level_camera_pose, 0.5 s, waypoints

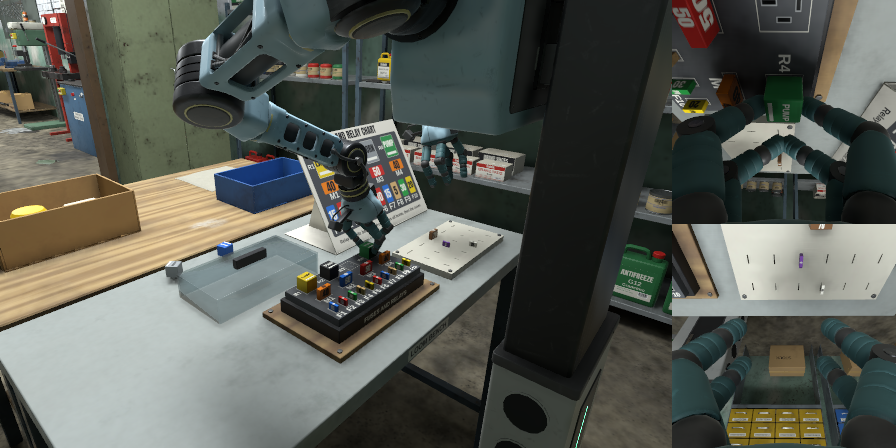R 257 289 977, 25 94 -24, 67 1 74, 59, tips 19 -37 131, 19 38 131, -19 38 131, -19 -38 131. L 80 405 877, 30 92 27, -73 3 68, 20, tips 18 18 129, 19 -19 130, -19 -5 126, -19 4 126. Base. Camera 491, 0 38 92, 100 0 0
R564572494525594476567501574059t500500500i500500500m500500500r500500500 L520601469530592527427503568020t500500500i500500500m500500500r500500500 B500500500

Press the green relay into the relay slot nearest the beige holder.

R564572495525594476567501574059 L520601469530591528427503568031t500506500i500495500m500495500r500506500
